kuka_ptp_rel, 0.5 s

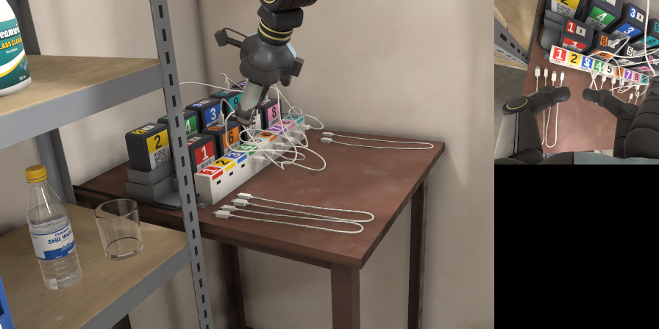R joints 4 55 3 128 28 -33 53, 636 -73 192, 43 -23 -87, 4 -96 28, 19, tips 0 -23 158, 30 125 157, 0 20 160, -30 125 157. Torso joints 820. Base. Camera 191 822 484, 43 -82 -37, -90 -43 -9

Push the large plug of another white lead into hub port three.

PTP_REL {A1 -3.79, A2 0.32, A3 -4.00, A4 2.00, A5 -9.37, A6 -0.14, A7 16.13}
GRIP(19.6)
